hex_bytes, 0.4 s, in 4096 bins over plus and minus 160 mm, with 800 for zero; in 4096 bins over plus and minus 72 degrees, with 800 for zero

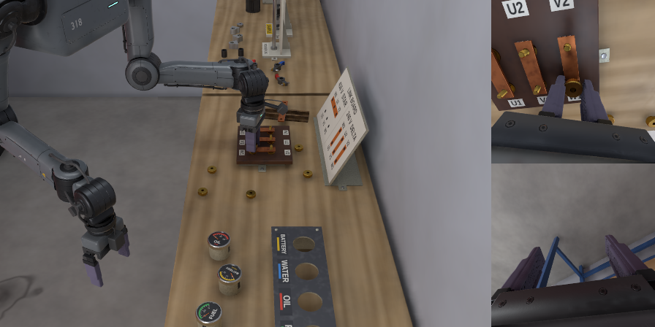R -329 942 888, 0 100 0, 43 0 90, 94. L 13 919 1360, 0 100 0, -32 0 -95, 27. Base. Camera 1775, -1 59 81, 100 1 0

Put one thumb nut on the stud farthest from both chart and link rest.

8008008008008008000008008008007FF8018BB8DB800800800
